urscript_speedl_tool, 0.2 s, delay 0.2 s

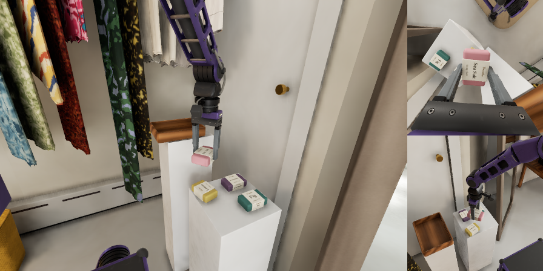R 13 262 499, 0 100 -1, -91 0 42, 54. Camera 1070, 1 38 93, 100 -3 0

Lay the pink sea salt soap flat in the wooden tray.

speedl(in_tool([-0.138, 0.183, -0.109, 0.01, 0.00, -0.76]), a=5)
rq_move(112)
